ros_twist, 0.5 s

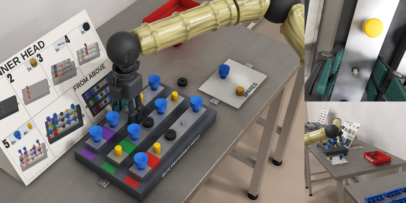R 759 -193 911, 0 0 -100, -96 26 0, 44. Base. Camera 343 642 1871, 27 -66 -70, -93 -38 0

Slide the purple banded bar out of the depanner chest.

twist: {linear: {x: 0.000, y: 0.000, z: 0.051}, angular: {x: 0.00, y: 0.00, z: 0.01}}
gripper: {position: 0.031}
cmd_vel: {linear: {x: 0.000, y: 0.000}, angular: {z: 0.000}}
